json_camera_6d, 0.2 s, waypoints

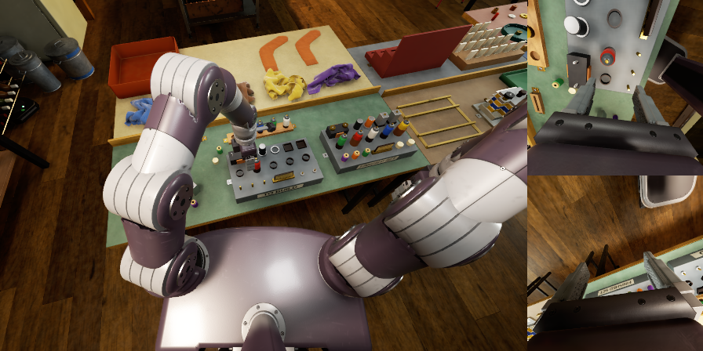R 454 64 669, 1 46 89, -100 0 1, 94. L -56 -60 798, 0 47 88, 26 85 -45, 65. Base. Head 0 62. Camera 860, 0 -47 -88
{"right": {"position": [0.454, 0.064, 0.669], "rotation": [-0.005, 0.887, -0.461, -1.000, 0.000, 0.012], "gripper": 0.094}, "left": {"position": [-0.056, -0.060, 0.798], "rotation": [0.965, -0.231, 0.122, 0.261, 0.853, -0.451], "gripper": 0.065}, "base": [0.000, 0.000, 0.000], "head": [-0.001, 1.084]}

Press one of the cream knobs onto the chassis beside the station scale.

{"right": {"position": [0.451, 0.061, 0.670], "rotation": [-0.004, 0.886, -0.463, -1.000, 0.002, 0.013], "gripper": 0.094}, "left": {"position": [-0.059, -0.062, 0.801], "rotation": [0.965, -0.232, 0.122, 0.262, 0.852, -0.454], "gripper": 0.065}, "base": [-0.015, -0.009, 0.000], "head": [-0.002, 1.084]}
